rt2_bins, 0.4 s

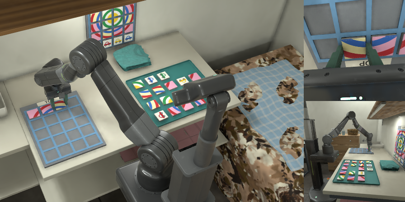R 607 208 25, 0 0 -100, 0 100 0, 50. Base. Camera -678 526 1473, 57 -37 -74, -47 -88 7

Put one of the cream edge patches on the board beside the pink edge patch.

0 128 128 132 128 128 127 105 128 128 128
